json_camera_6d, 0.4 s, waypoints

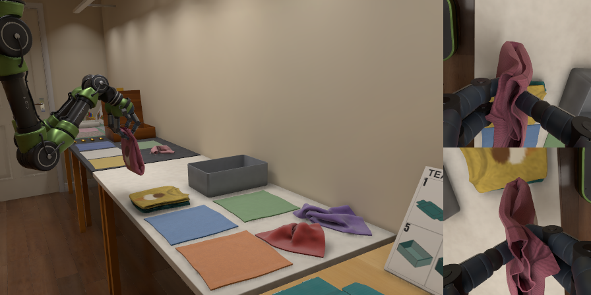R -377 -52 1516, 17 92 36, -89 30 -35, 2, tips 0 -6 140, 12 13 146, -12 13 146. L -430 -72 1611, 24 94 24, 82 -33 48, 2, tips 0 6 141, 12 -14 146, -12 -12 145. Base. Camera 538, -3 -98 -21
{"right": {"position": [-0.377, -0.052, 1.516], "rotation": [0.431, 0.260, -0.864, -0.886, 0.305, -0.350], "gripper": 0.002, "thumb": [0.000, -0.006, 0.140], "index": [0.012, 0.013, 0.146], "middle": [-0.012, 0.013, 0.146]}, "left": {"position": [-0.430, -0.072, 1.611], "rotation": [-0.525, -0.083, 0.847, 0.817, -0.325, 0.475], "gripper": 0.002, "thumb": [0.000, 0.006, 0.141], "index": [0.012, -0.014, 0.146], "middle": [-0.012, -0.012, 0.145]}, "base": [0.000, 0.000, 0.000]}

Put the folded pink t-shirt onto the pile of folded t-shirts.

{"right": {"position": [-0.376, -0.052, 1.514], "rotation": [0.431, 0.260, -0.864, -0.886, 0.304, -0.350], "gripper": 0.000, "thumb": [0.000, 0.014, 0.128], "index": [0.012, -0.010, 0.135], "middle": [-0.012, -0.009, 0.135]}, "left": {"position": [-0.429, -0.072, 1.609], "rotation": [-0.526, -0.083, 0.847, 0.817, -0.326, 0.475], "gripper": 0.000, "thumb": [0.000, -0.015, 0.129], "index": [0.012, 0.009, 0.134], "middle": [-0.012, 0.009, 0.135]}, "base": [0.030, -0.098, -0.006]}
